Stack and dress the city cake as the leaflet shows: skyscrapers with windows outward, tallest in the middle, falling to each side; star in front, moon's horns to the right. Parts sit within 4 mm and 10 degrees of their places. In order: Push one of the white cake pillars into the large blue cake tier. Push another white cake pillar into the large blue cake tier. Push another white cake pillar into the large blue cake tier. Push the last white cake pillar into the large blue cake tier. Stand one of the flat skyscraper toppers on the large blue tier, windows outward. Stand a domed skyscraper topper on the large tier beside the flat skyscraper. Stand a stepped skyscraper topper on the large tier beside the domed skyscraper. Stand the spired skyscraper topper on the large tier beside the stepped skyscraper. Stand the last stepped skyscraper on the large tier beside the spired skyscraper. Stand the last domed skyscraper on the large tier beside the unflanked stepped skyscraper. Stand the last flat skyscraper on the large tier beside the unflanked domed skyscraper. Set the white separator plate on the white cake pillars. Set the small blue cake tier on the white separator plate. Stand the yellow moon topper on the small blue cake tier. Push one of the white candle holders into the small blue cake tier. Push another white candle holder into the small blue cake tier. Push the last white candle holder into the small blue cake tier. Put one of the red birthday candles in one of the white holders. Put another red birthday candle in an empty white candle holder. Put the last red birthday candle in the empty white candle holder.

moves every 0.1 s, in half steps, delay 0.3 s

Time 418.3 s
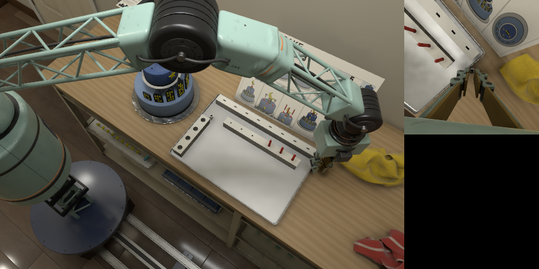C561 R593744356500600500600500506014e491600364

R459420520500508502500
R437414532500510502500
R422412541500512504500
R410416549500514506500
R404420550500514506500
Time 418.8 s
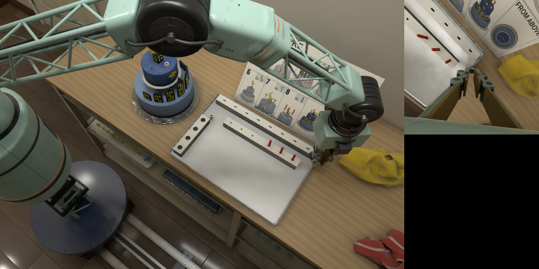C561 R589732358502600500600498503014e486587365

R400426552502516506500
R398428554502516508500
R396434554502516508500
R394436554502518508500
R394438556502518508500
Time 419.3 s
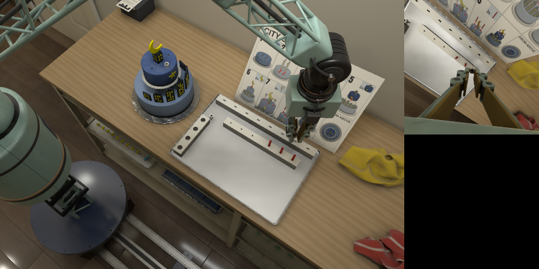C561 R563709371504600500599496489014e465549375

R394440556502516508500
R392442556502516508500
R390444556502518506500
R390446558502518506500
R390448558500518506500
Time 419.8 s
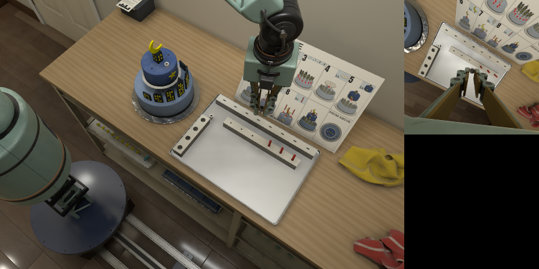C561 R538694384503600500597497475014e448530381

R390450558502518506500
R388454558502518508500
R388456558502518508500
R388458560502518508500
R386462560502518506500
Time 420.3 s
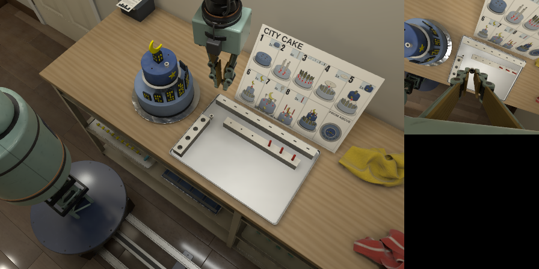C561 R508679399503600499591497459014e423511389

R384466560502518506500
R384474562502518506500
R384482560502518506500
R396500554504516506500
R410520547504514506500
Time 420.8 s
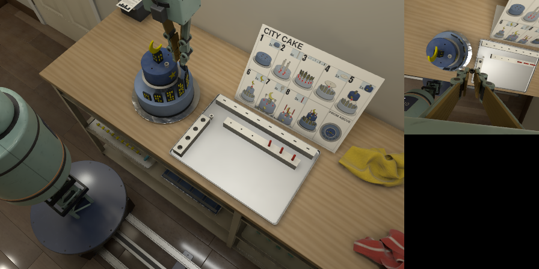C561 R478669415503600499583497444014e398499394

R441550532504510506500
R471574517
R494580504
R502572500
R500548500
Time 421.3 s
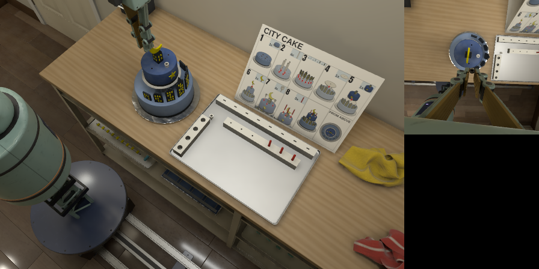C561 R453671427502600499574497433014e385495398

R500530500
R498512500
hold
hold
hold
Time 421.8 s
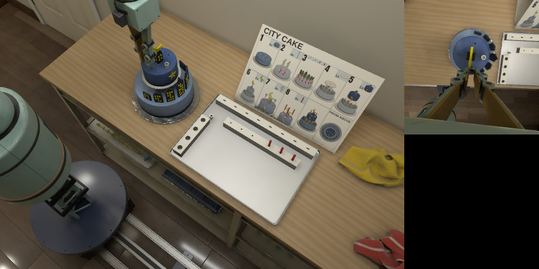C561 R453687428500600500574500433014e398501404

R500504500
R500510500
R500512500
R500512500
R498510500
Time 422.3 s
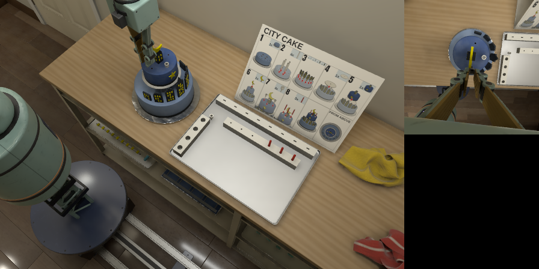C561 R452688428500600500574500433014e399501404

R500512500
R500512500
R500512500
R500512500
R500512500
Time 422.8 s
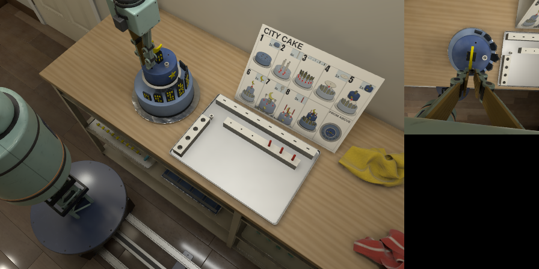C561 R452691428500600500574500433014e402503406

R500510500
R500510500
R500510500
R500512500
R500510500
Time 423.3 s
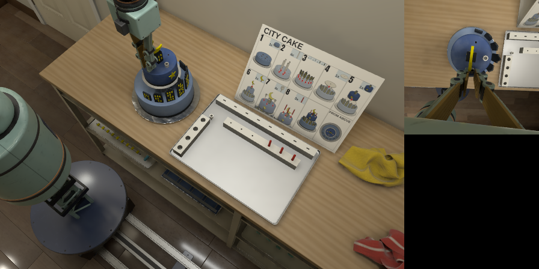C561 R452694428500600500574500433014e404504407

R500506500
hold
hold
R500500500500500500510
hold
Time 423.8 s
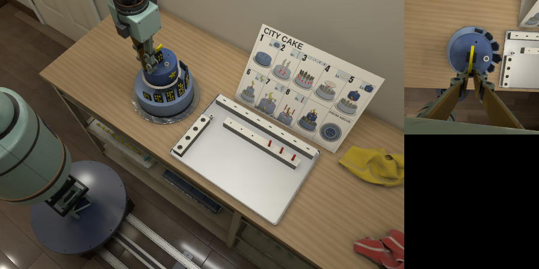C561 R452697428500600500574500433014e407505408

hold
hold
hold
hold
R500478500
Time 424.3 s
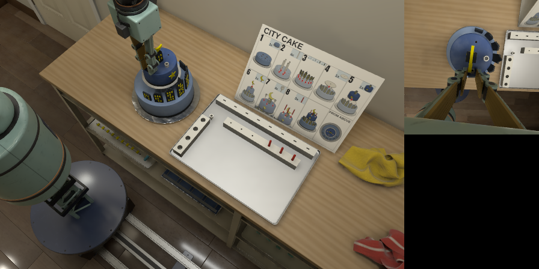C561 R452697428500600500574500433024e407505408

R500452500
R498422500
R502404500500504500500
R508392496500516502500
R518394493500532502500
R534426489500558502500
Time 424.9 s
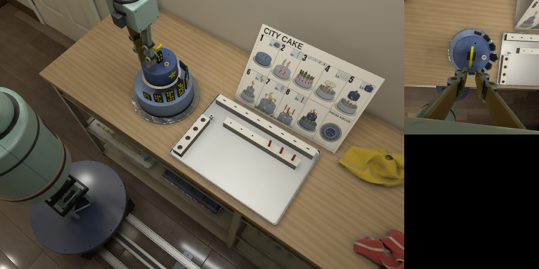C561 R452685428501600500574500433024e398500404

R547464486498578502500
R555500484498588502500
R553520482500590502500
R551536482500588500500
R551546482498586498506
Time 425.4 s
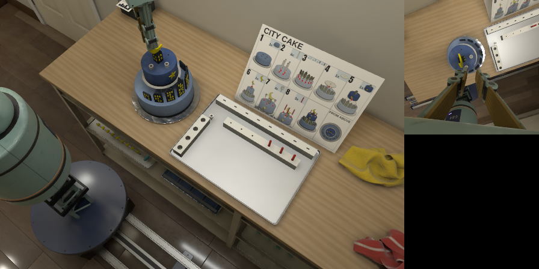C561 R460666425501600500535500406024e384494396

R549554484498584498500
R549556484498582498500
R547560484500582498500
R547564486500580496500
R547568484498580496500
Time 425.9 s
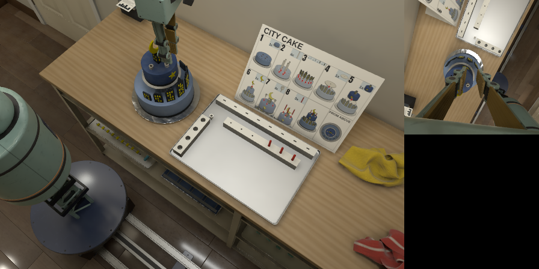C561 R473676421499600500456499410030e401500398

R547570484498578496500
R545572484498578496500
R545574484498578496500
R545576486500576496500
R545578486500574496500
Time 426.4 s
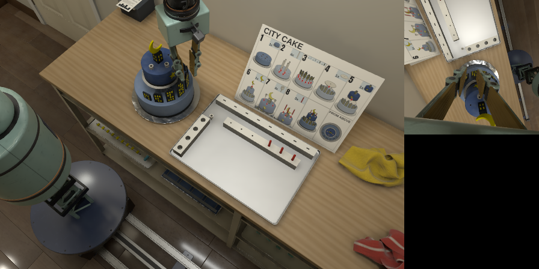C561 R486694417498600500407498463030e420511399

R545580484498574496500
R541582486498572496500
R541582488500568496500
R537578487500562496500
R528568491500548496500
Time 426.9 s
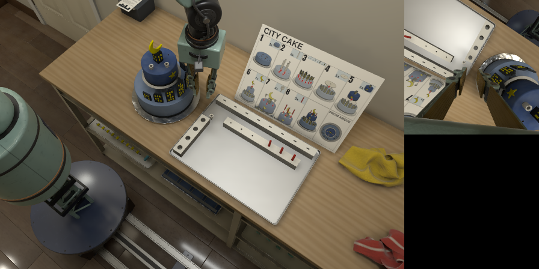C561 R497714413498600500405498532030e440526400

R520554493498534496500
R510534494498520496500
R506522498500510496500
R502510500
hold
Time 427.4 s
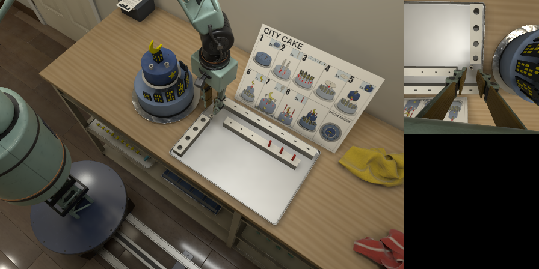C561 R505732410498600500430499571030e455540400

hold
hold
R498516502
R498530502
R500540502
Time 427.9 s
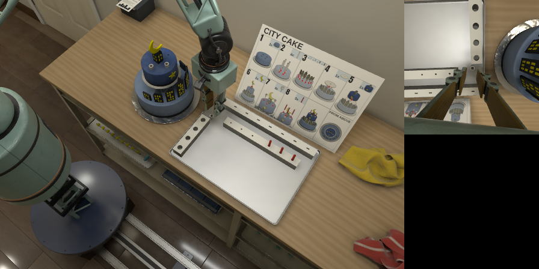C561 R506734410500600500431500573030e457542400

R500536500
R500528500
R500518500
R500508500
hold
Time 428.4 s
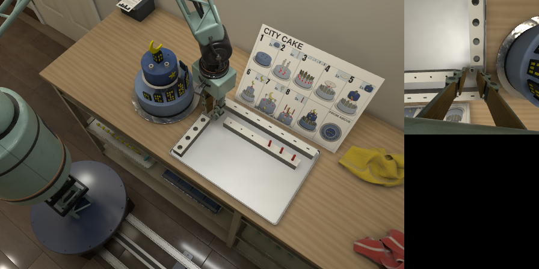C561 R505742410499600500431500573030e461547401

hold
R500498500500500500481
hold
R500500500
hold
hold
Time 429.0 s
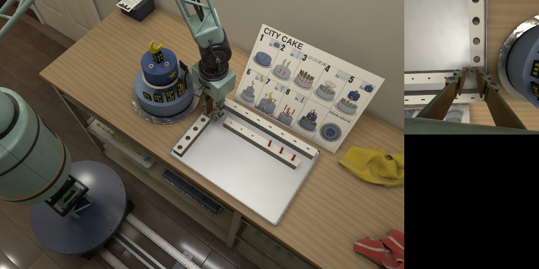C561 R505743410500600500431500573030e463549402

hold
R500480500
R498456502
R492428510
R481412517
R471394529500498500500
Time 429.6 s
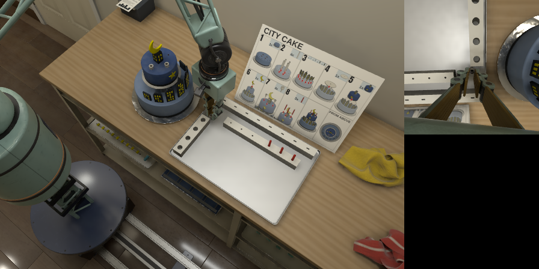C561 R505742410500600500431500573014e462548402

R463382537
R458380544500496502500
R454382544
R450386548500496504500
R448388550
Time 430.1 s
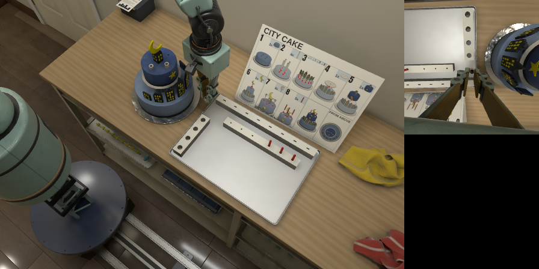C561 R500718416502600500431501572014e444529402

R446390554500496504500
R444392558
R440402562500496506500
R440416562500496506500
R444448556
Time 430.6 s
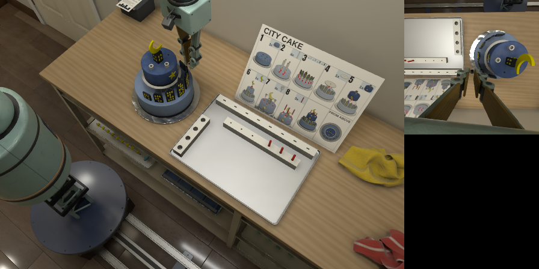C561 R487687428502600500428502570014e416509405

R450484550502496504500
R467536537
R479572523
R492582510
R498566502
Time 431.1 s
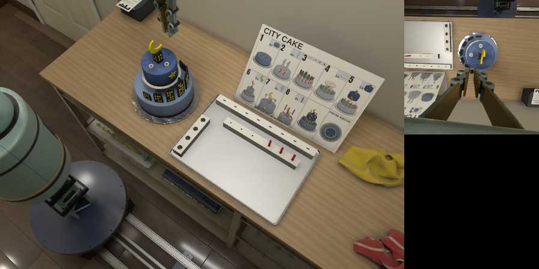C561 R471670444502600499426502567014e397501409

R498544498
R500526500
R500510502
hold
hold
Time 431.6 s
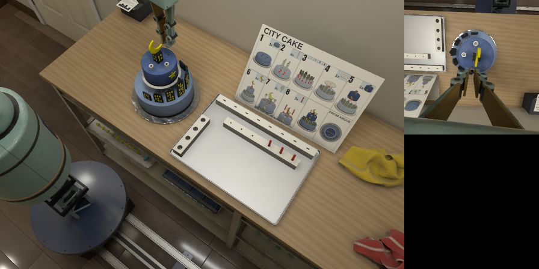C561 R469686446500600499426500567014e407507414

hold
hold
R500506500
R500510500
R500512500
R500512500
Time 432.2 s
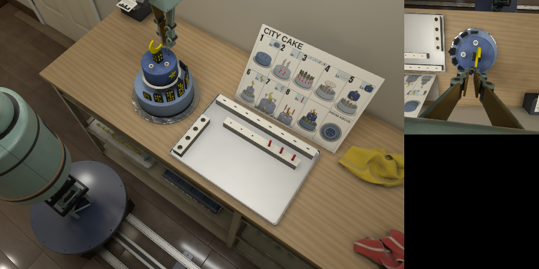C561 R469688446500600500426500567014e408507414

R500512500
R500512500
R500510500
R500510500
R500512500
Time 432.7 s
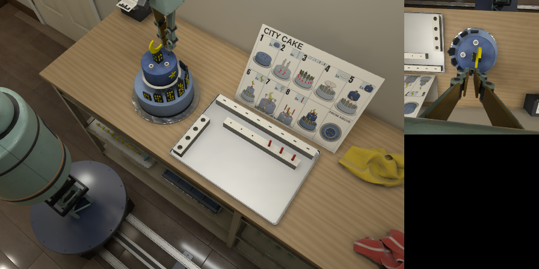C561 R469691446500600500426500567014e410509415

R498512500
R500512500
R500512500
R500512500
R500510500
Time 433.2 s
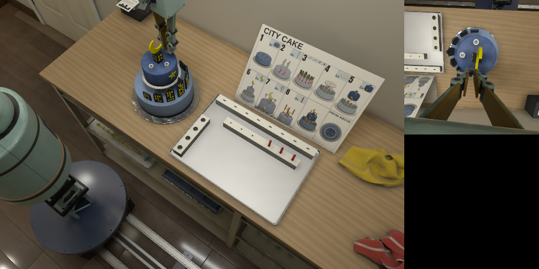C561 R469694446500600500426500567014e412510416

R500508500
hold
hold
hold
R500500500500500500510
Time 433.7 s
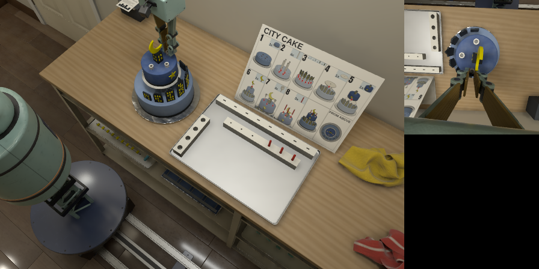C561 R469697446500600500426500567014e414511418

hold
hold
hold
hold
hold
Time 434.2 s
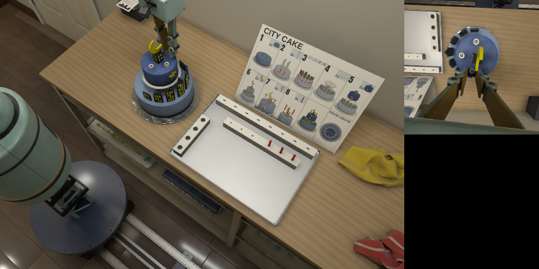C561 R469697446500600500426500567024e414511418

R500478500
R500452500
R500420500
R502404500
R508400492
R521412483
R552446460
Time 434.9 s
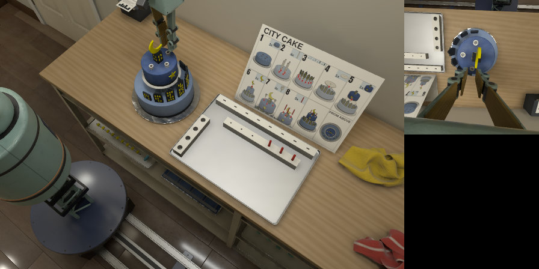C561 R469687446501600500426500567024e407507414

R583480437500502502500
R603512420500504502500
R607532414
R605546416498502500500
R605554416496504498500
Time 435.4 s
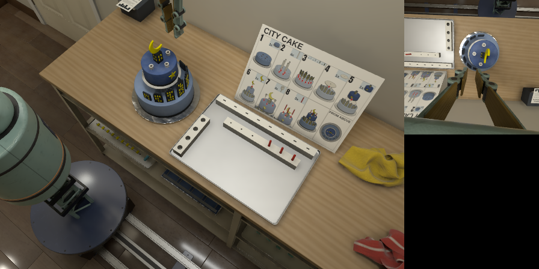C561 R479669439501600501426500567024e401502405

R603560418496504496500
R601562420
R601566420496502494500
R599570420496504494500
R597574422
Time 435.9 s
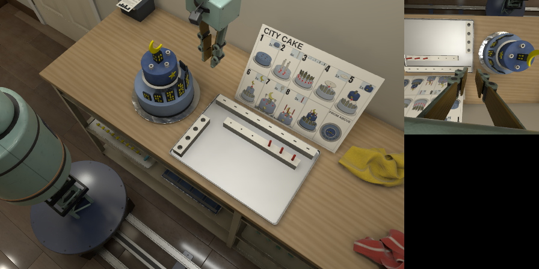C561 R506680417498600501428497570024e425514397

R597576424498502494500
R595580426498502494500
R591584427
R585586431498502494500
R574586439
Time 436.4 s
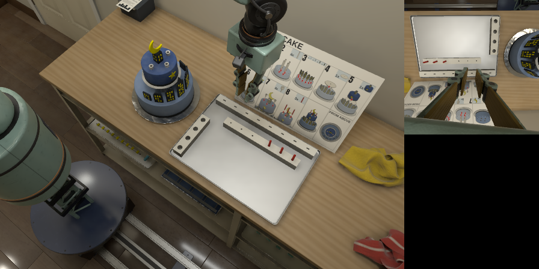C561 R532698397497600501430497571024e449532388

R556578454496502494500
R537564469
R521544485
R508528490
R502514498
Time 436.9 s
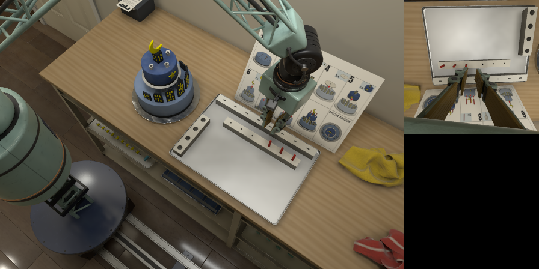C561 R552719380497600501431497572024e468554378

hold
hold
R500500500500500498500
hold
hold
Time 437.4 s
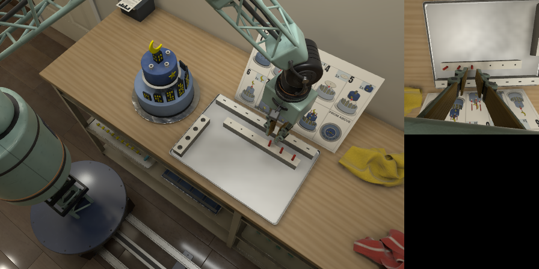C561 R555726378499600500431500573024e471558378

R500516502
R500532502
R502542500
R500540500
R500530500
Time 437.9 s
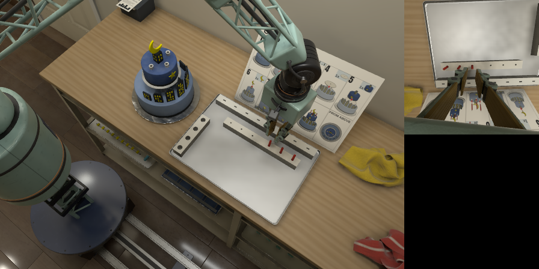C561 R555727378500600500431500573024e472560378

R500518500
R500508500
hold
hold
R500498500500500500483
